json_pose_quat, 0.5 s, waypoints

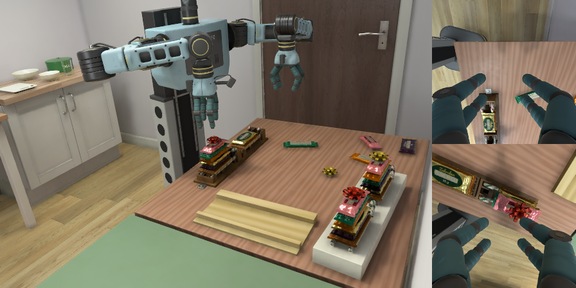R 418 -271 169, 0 1 -100, 61 -79 -1, 44, tips 19 -30 131, 19 31 132, -19 29 131, -19 -29 131. L 403 140 170, 0 0 -100, 97 24 0, 53, tips 18 34 131, 19 -35 131, -19 -35 131, -19 34 131. Base. Camera 1193 -928 544, -69 60 -41, 68 72 -8
{"right": {"position": [0.418, -0.271, 0.169], "rotation": [0.003, -0.946, -0.324, 0.000], "gripper": 0.044, "thumb": [0.019, -0.030, 0.131], "index": [0.019, 0.031, 0.132], "middle": [-0.019, 0.029, 0.131], "ring": [-0.019, -0.029, 0.131]}, "left": {"position": [0.403, 0.140, 0.170], "rotation": [0.003, 0.615, 0.788, -0.001], "gripper": 0.053, "thumb": [0.018, 0.034, 0.131], "index": [0.019, -0.035, 0.131], "middle": [-0.019, -0.035, 0.131], "ring": [-0.019, 0.034, 0.131]}, "base": [0.000, 0.000, 0.000]}

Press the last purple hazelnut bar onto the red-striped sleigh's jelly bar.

{"right": {"position": [0.419, -0.273, 0.170], "rotation": [0.003, -0.946, -0.324, 0.001], "index": [0.019, 0.030, 0.131], "middle": [-0.019, 0.030, 0.131]}, "left": {"position": [0.404, 0.139, 0.170], "thumb": [0.019, 0.034, 0.131], "ring": [-0.019, 0.035, 0.131]}, "base": [-0.003, 0.005, -0.013]}
